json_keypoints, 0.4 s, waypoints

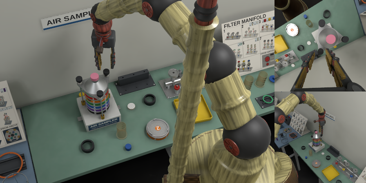R 601 432 299, 0 0 -100, 10 100 0, 42. Base. Camera -508 321 1500, 62 -1 -78, -2 -100 1
{"arm": {"points": [601.4, 432.1, 418.6, 598.4, 401.3, 298.6, 604.4, 463.1, 298.6]}, "base": [0.0, 0.0, 0.000]}

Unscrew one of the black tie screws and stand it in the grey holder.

{"arm": {"points": [602.3, 432.3, 376.4, 599.7, 401.8, 256.3, 605.7, 463.6, 256.5]}}
